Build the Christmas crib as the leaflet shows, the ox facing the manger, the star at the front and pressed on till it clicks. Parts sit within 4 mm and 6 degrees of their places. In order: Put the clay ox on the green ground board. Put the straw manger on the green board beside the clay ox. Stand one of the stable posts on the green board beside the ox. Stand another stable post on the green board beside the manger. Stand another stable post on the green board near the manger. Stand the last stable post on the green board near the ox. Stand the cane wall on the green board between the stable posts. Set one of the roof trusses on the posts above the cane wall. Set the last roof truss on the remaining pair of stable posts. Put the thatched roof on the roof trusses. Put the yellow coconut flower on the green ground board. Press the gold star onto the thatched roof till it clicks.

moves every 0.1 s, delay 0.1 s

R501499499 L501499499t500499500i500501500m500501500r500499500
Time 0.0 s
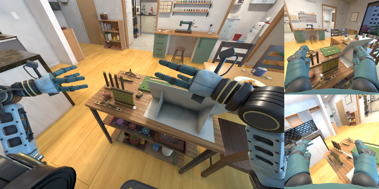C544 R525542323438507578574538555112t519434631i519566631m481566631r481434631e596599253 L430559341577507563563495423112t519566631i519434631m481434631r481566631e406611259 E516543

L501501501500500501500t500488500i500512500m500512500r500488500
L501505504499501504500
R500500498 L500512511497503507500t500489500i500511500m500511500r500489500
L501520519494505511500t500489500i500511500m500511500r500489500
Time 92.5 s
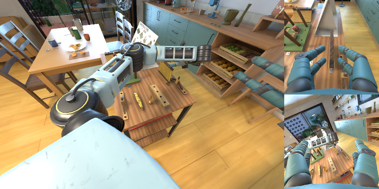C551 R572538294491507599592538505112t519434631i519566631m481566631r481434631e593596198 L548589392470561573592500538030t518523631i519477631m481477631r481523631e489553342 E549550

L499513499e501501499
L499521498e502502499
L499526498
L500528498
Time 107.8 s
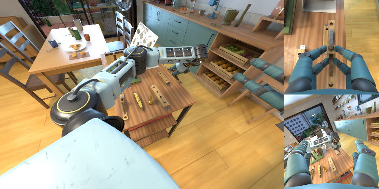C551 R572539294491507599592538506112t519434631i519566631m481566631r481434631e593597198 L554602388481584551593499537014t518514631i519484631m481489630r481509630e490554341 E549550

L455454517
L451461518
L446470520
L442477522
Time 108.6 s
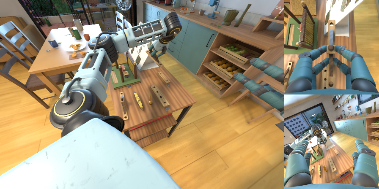C551 R572539294491507599592538506112t519434631i519566631m481566631r481434631e593597198 L515578404481584550593499537014t518514631i519484631m481489630r481509630e455547346 E549550

L438495523500499501500
L439499523
L442503522
L447506519
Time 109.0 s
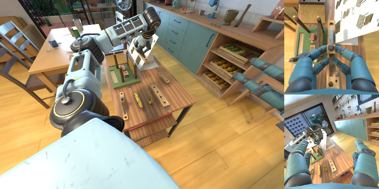C551 R572539294491507599592538506112t519434631i519566631m481566631r481434631e593597198 L493577413480584550593499538014t518514631i519484631m481489630r481509630e441548342 E549550

L459508514
L472508509
L486507504
L494505501
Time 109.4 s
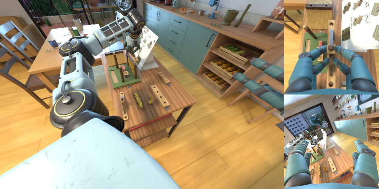C551 R572539294491507599592538505112t519434631i519566631m481566631r481434631e593597197 L480580418480584550593500538014t518514631i519484631m481489630r481509630e435550340 E549550

L499503499
hold
hold
hold
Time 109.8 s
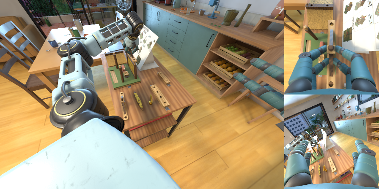C551 R572539294491507599592538505112t519434631i519566631m481566631r481434631e593597198 L479582419480584550592500538014t518514631i519484631m481489630r481509630e435550340 E549550

hold
hold
hold
L501498497
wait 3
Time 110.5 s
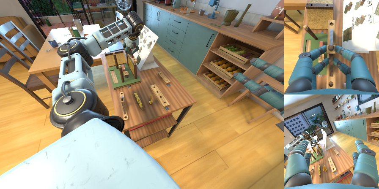C551 R572539294491507599592538505112t519434631i519566631m481566631r481434631e593597198 L479582418480584550592500538014t518514631i519484631m481489630r481509630e435550340 E549550

L500499499
L500501499
L501503499501500501500
L501505499
L501505499
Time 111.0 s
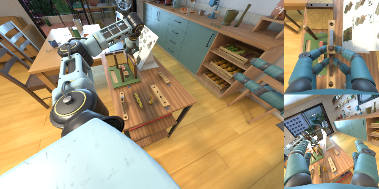C551 R572539294491507599592538505112t519434631i519566631m481566631r481434631e593597198 L479583419479584550592500538014t518514631i519484631m481489630r481509630e435550340 E549550

L500505498
L500505498
L499506498
L500506499
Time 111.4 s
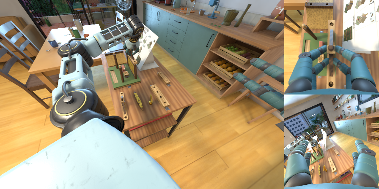C551 R572539294491507599592538505112t519434631i519566631m481566631r481434631e593597198 L479585419479584551592500538014t518514631i519484631m481489630r481509630e435551340 E549550

L500505499
L500504498
L500503498
hold
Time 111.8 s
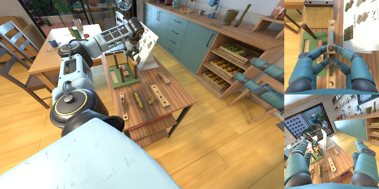C551 R572539294491507599592538505112t519434631i519566631m481566631r481434631e593597198 L479587419479584551592500538014t518514631i519484631m481489630r481509630e434551340 E549550

hold
L500499499
hold
hold
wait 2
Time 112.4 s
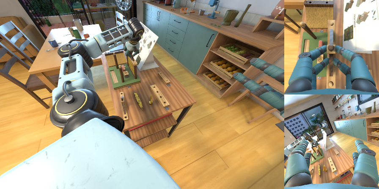C551 R572539294491507599592538505112t519434631i519566631m481566631r481434631e593597198 L480587419479584551592500538016t518515631i519483632m481488630r481510630e435551340 E549550

hold
Lt500491496i500515494m500511495r500490495
Lt500498499i500503499m500502499r500498499
Lt500502500i500498500m500498500r500502500
Lt500504500i500496500m500496500r500504500
Lt500508500i500493500m500492500r500510500
Lt500509500i500491499m500489500r500513500
Lt500506500i500495500m500492501r500510501
Lt500502500i500499500m500495501
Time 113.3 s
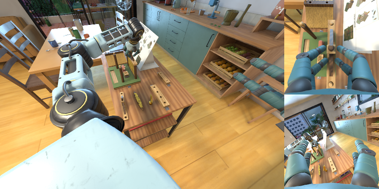C551 R572539294491507599592538505112t519434631i519566631m481566631r481434631e593597198 L480587419479584551592500538031t518523631i519476631m481479630r481520630e435551340 E549550

Li500501500
hold
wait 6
R507496497499501499500 L500495497
R516493494497502499500 L501491495
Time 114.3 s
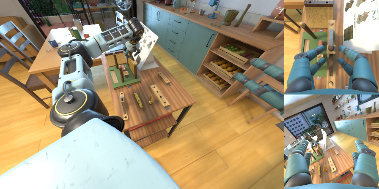C551 R572539294491507599592538505112t519434631i519566631m481566631r481434631e593597198 L480587419479584551592500538032t518524631i519476631m481477631r481523631e435551340 E549550

R528489485493503497500 L504484492
R537488474490505496500 L507478488500502500500t500502500i500498500m500497500r500503500
R542490461487506495500 L514475482500506500500
R543494452486507495500 L521476476500510500500t500502500
